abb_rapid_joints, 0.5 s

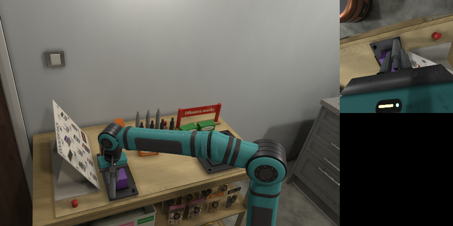R joints -58 5 97 0 77 50, 410 549 128, 0 1 -100, -12 99 1, 24. Camera -411 613 985, 80 -28 -53, -26 -96 10
MoveAbsJ [-57.6,5.4,96.9,0.0,77.0,50.4], vmax, fine, tool0;
g_MoveTo 23.9;

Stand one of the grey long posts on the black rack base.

MoveAbsJ [-57.4,5.3,94.9,0.4,79.7,50.2], vmax, fine, tool0;
g_MoveTo 43.2;
